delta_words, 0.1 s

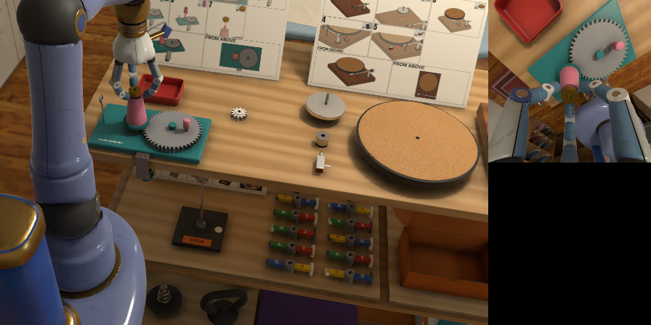R -177 837 1086, -1 100 -1, 27 -1 -96, 36, tips 0 -26 147, 23 13 146, -22 13 146. Base. Camera 966, 5 69 72, 100 -8 0

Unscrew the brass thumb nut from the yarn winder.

R left 1 ccw 1 close 7t500505500i497498500m504497500
